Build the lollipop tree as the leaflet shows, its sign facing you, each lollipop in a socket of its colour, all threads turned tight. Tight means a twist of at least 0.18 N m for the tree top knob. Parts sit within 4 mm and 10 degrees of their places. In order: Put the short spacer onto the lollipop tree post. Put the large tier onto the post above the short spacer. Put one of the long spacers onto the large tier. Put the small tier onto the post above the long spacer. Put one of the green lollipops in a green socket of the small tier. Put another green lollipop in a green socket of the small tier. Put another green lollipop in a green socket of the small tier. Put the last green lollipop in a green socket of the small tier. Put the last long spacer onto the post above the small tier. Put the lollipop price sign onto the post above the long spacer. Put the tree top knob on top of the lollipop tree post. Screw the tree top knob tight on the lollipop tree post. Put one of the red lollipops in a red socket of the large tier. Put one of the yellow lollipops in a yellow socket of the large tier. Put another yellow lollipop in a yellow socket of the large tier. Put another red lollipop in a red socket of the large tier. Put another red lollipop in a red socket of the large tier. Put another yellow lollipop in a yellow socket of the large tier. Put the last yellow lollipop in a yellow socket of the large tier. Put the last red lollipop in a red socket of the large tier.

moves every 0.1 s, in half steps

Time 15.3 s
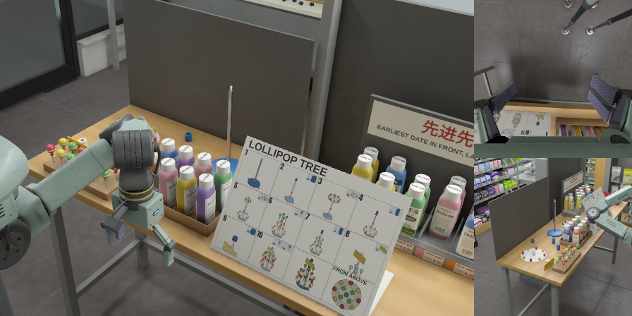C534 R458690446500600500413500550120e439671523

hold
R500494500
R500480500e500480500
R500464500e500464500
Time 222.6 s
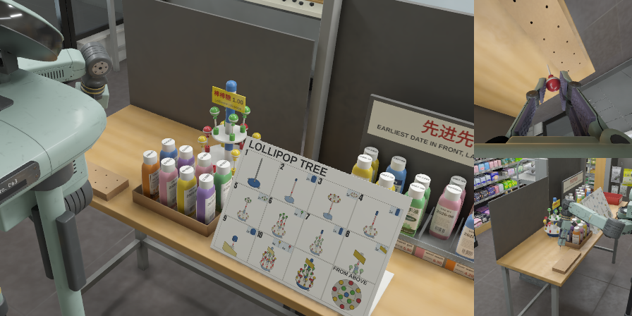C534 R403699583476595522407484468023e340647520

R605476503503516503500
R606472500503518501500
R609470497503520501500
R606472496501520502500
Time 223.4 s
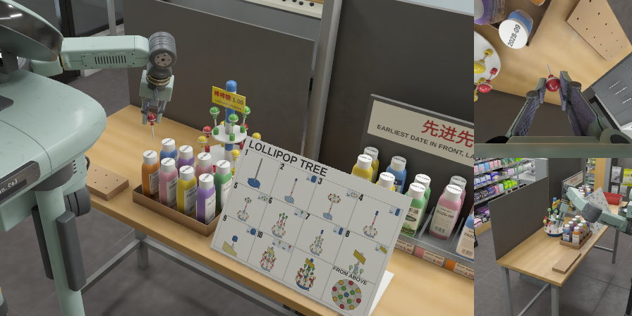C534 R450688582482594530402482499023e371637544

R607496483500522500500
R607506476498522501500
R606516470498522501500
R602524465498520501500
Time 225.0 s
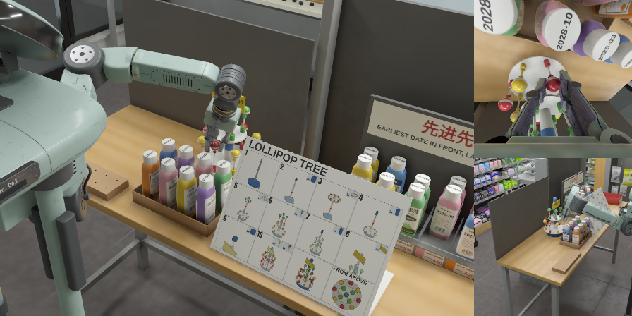C534 R493701567486593533406476526023e412640555

R499520503501500502500
R498520501
R500516500
R500510500
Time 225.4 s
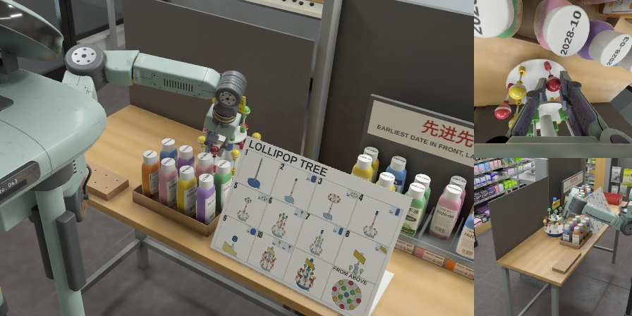C534 R493705567485593533407476526023e412641556

hold
hold
R500500500
R500500500500500500510
R500500500500500500507
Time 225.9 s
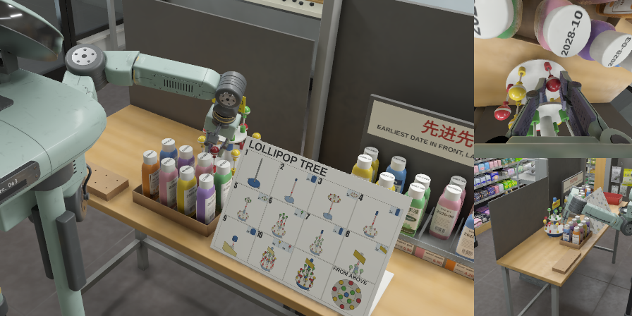C534 R493705567485593533407476526025e412642556

hold
hold
hold
hold
hold
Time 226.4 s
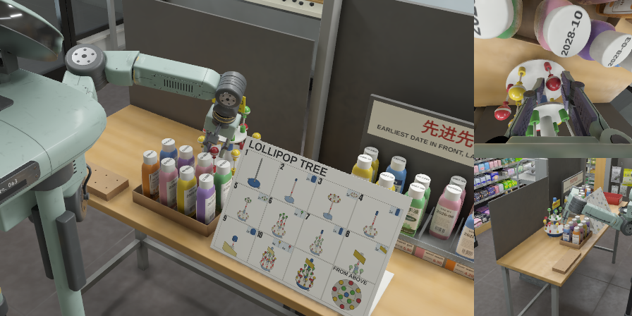C534 R493705567485593533407476526030e412642556

R501482497
R502462495
R496446495
R485438500
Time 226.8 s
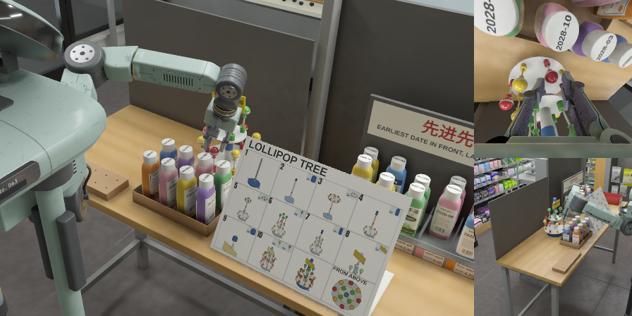C534 R493698566486593534407476526030e412639555

R463436511497502499500
R441438520497504499500
R424446520500506500500
R414454517501506502519
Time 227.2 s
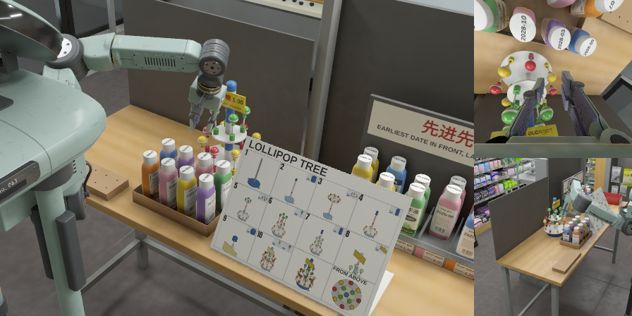C534 R481685569487593533407477529030e399634551

R410458517
R409460515
R411462514501496502500
R415464515501492502500
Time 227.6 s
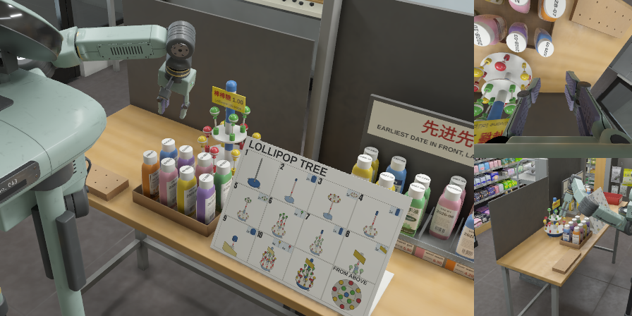C534 R461675572487593534407477530049e380632545

R434470514
R454478510499496503500
R478488505
hold
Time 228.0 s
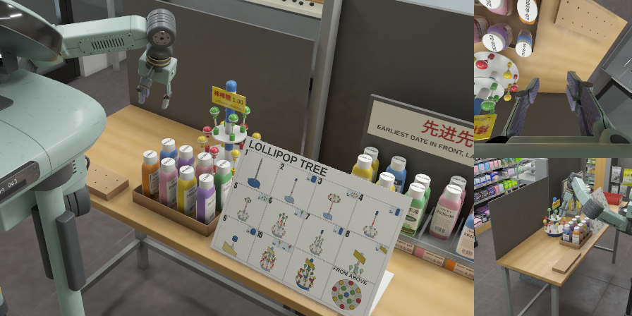C534 R451670574486593533407476527049e372632541

R501500502500498500500
hold
hold
hold
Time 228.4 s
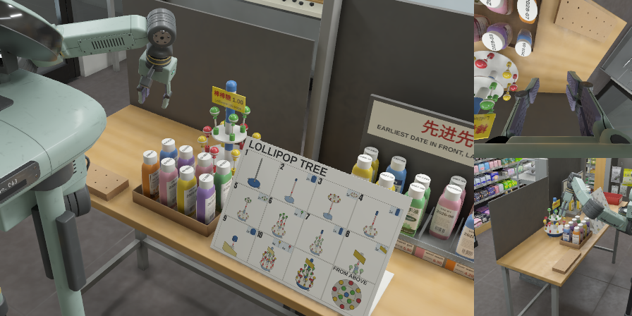C534 R451670575485593533406476526049e372632541

hold
hold
hold
hold
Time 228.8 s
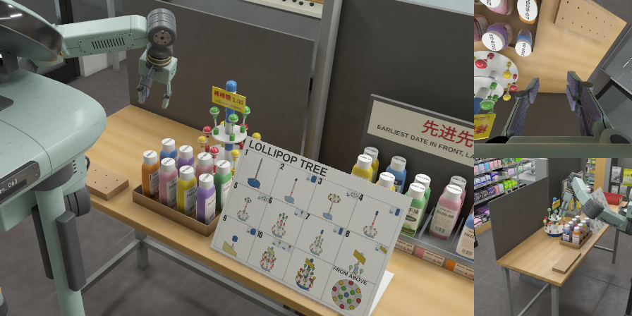C534 R451670575485593533406476526049e372632541

hold
hold
hold
hold
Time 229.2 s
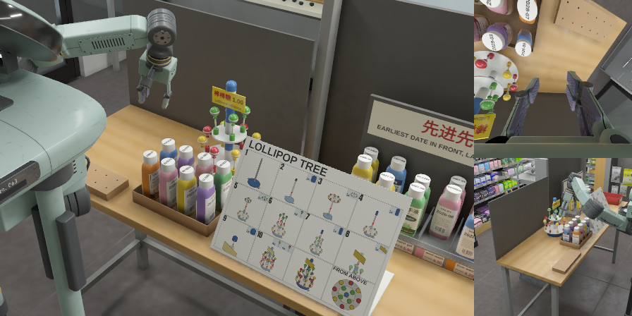C534 R451670575485593533406476526049e372632541

done
